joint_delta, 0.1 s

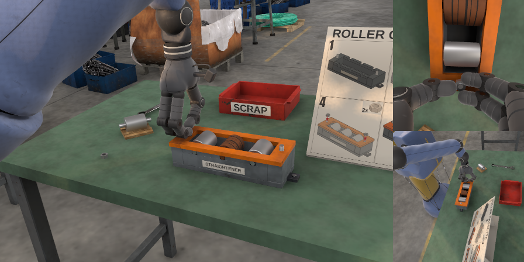R joints 132 27 -123 123 -60 25 -13, 623 -95 921, 0 0 -100, -97 -25 0, 3, tips 0 -14 158, 15 13 161, -15 10 159. Torso joints 515. Base. Camera 63 -713 1306, 63 65 -42, 69 -72 -8

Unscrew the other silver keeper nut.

R512491482501519504254497t500504498i500494497m500497498 B500500500
